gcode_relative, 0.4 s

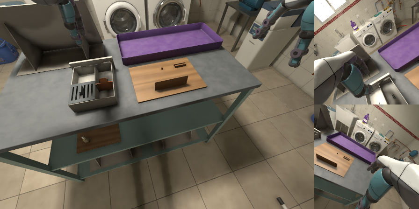R 537 -412 240, 0 0 -100, 100 0 0, 119, tips 21 -14 152, 30 130 154, 6 130 155. L 785 173 201, 3 0 -100, -100 -7 -3, 40, tips 21 -28 153, 30 -88 155, 6 -89 155. Base. Camera 248 -14 448, 58 -11 -81, -19 -98 0

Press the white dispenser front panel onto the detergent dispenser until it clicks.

M2
